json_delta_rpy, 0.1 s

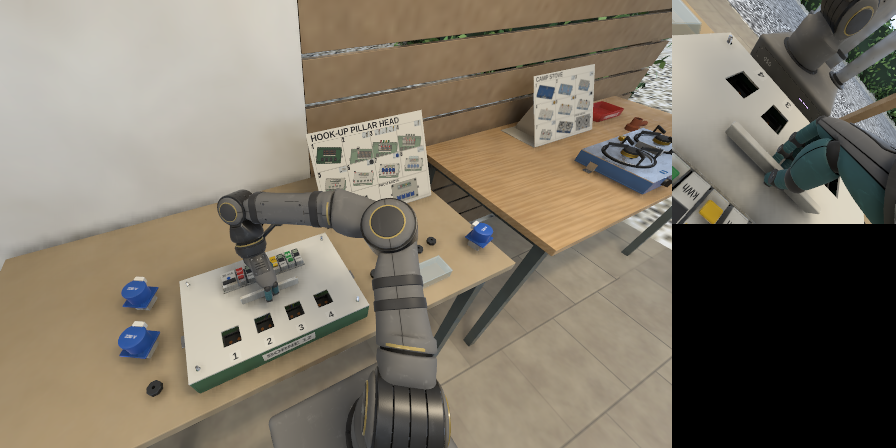R 413 106 81, 13 1 -99, -99 -1 -13, 8, tips 12 25 106, 17 46 105, 3 46 104. Base. Camera 14 124 663, 64 -30 -70, -43 -90 0

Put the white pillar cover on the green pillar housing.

{"arm": {"position": {"x": -0.1, "y": 0.3, "z": 9.7}, "grip": 0.27, "thumb": {"thumb_x": 0.0, "thumb_y": -1.4, "thumb_z": 0.0}, "index": {"index_x": 0.1, "index_y": 4.5, "index_z": 1.0}, "middle": {"middle_x": 0.0, "middle_y": 4.7, "middle_z": 0.9}}}
